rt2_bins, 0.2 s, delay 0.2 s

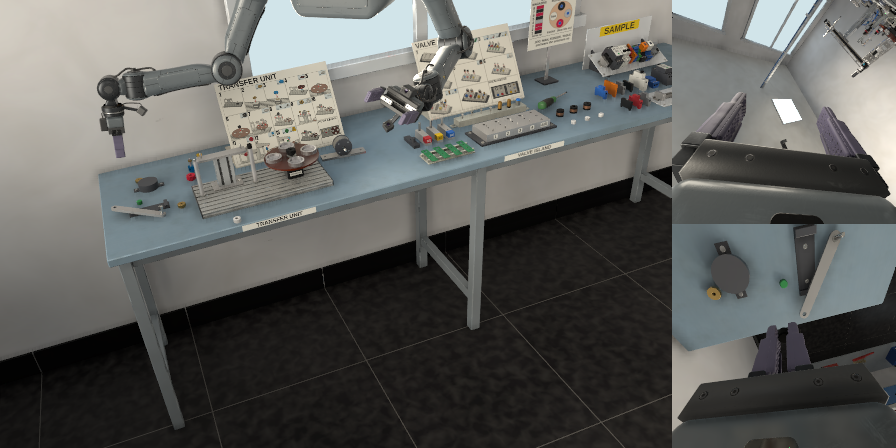R 431 -631 999, 20 2 -98, 69 70 15, 13. L 422 291 1242, 96 -6 28, 18 90 -40, 94. Base. Camera 1781 845 1871, -74 -40 -55, -42 90 -9

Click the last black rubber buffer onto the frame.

0 118 165 129 125 129 124 255 128 128 128 128 128 128 0 128 128 128
